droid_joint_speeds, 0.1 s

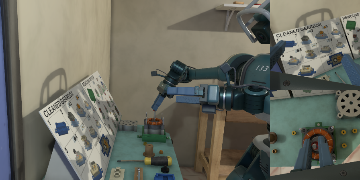R joints 72 52 -67 126 -121 92 65, 461 -186 149, 47 2 -88, 4 -100 0, 14. L joints 35 84 -35 138 14 -26 -130, 477 220 297, 89 -45 -7, -44 -81 -38, 110. Torso joints 397. Base. Camera 670 921 453, -10 -98 -20, -99 9 4

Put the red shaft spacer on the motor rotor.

[-0.21, 0.01, -0.12, -0.01, -0.26, -0.17, 0.03, 0.93, 0.00, 0.00, 0.00, 0.00, 0.00, 0.00, 0.00, 0.00, 0.000, 0.000, 0.000, 0.00]
